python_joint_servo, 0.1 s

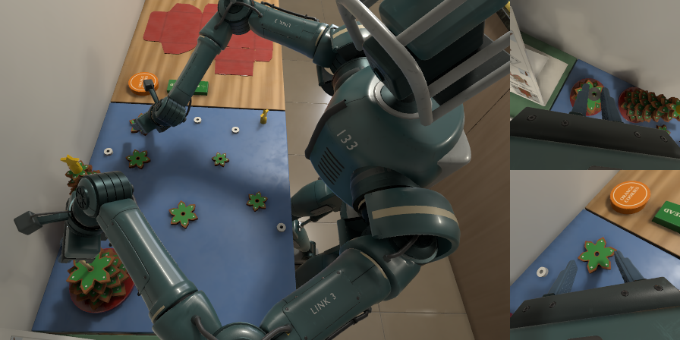R joints 95 28 -125 88 -130 73 118, 602 -252 56, 54 -47 -70, -66 -75 0, 69. L joints 100 39 -96 90 -115 77 68, 622 217 220, 56 14 -82, 24 -97 -1, 22. Torso joints 367. Base. Camera 308 422 829, -5 -55 -84, -100 -1 6
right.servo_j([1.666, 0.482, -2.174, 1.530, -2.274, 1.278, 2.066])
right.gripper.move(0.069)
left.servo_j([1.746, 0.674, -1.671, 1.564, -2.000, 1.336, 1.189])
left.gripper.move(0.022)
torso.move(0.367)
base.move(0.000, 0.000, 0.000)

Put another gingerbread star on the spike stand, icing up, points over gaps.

right.servo_j([1.619, 0.474, -2.182, 1.483, -2.305, 1.244, 2.075])
left.servo_j([1.730, 0.671, -1.677, 1.566, -2.014, 1.324, 1.201])
left.gripper.move(0.016)
